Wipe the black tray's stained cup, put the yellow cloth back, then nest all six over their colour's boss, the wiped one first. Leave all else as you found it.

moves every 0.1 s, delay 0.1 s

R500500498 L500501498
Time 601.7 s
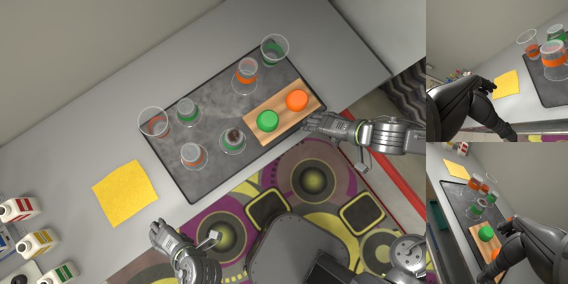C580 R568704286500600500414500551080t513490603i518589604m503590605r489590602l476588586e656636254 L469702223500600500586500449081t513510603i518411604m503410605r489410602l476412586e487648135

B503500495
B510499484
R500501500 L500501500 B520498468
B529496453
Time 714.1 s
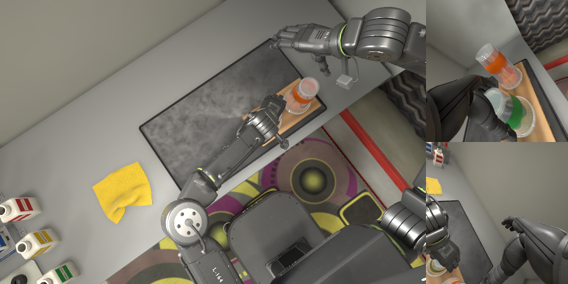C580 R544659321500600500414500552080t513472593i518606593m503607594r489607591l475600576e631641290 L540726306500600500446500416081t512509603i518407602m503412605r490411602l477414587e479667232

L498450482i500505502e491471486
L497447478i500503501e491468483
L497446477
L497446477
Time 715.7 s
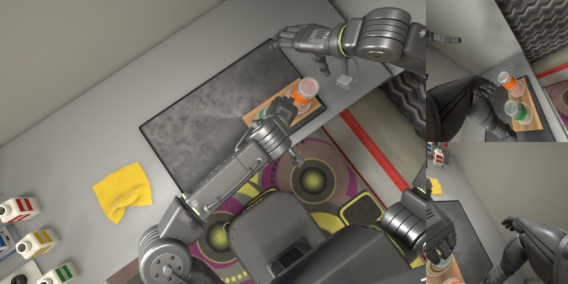C580 R544659321500600500414500552080t513472593i518606593m503607594r489607591l475600576e631641290 L538687292500600500446500416081t512509603i518412604m503412605r490411602l477413586e472646219

hold
hold
hold
hold
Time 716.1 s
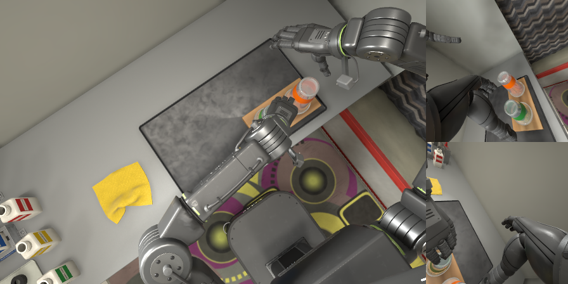C580 R544659321500600500414500552080t513472593i518606593m503607594r489607591l475600576e631641290 L538687292500600500446500416081t512509603i518412604m503412605r490411602l477413586e472646219

done
